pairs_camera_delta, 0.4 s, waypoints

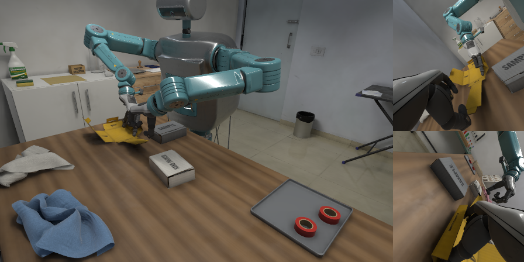R -277 -8 972, -26 94 23, 60 34 -72, 60, tips 13 -3 124, 14 100 125, 7 44 73. L -187 6 771, -25 82 52, 82 46 -33, 19, tips 17 -23 107, 17 -70 107, 6 -44 74. Base. Camera 408, 3 -91 -40

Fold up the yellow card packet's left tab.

R: position x=-2 y=+5 z=+2 rotation rx=-0.5 ry=+0.1 rz=-0.7 grip=-3 thumb thumb_x=+2 thumb_y=+3 thumb_z=+0 index index_x=+1 index_y=+1 index_z=+0 middle middle_x=+0 middle_y=+0 middle_z=+1 | L: position x=+2 y=+49 z=+13 rotation rx=+0.5 ry=+5.3 rz=+4.1 grip=+3 thumb thumb_x=+0 thumb_y=+2 thumb_z=+0 index index_x=+0 index_y=-2 index_z=+1 middle middle_x=+0 middle_y=+0 middle_z=+0 | base forward=+0 left=+0 turn_left=+0.0
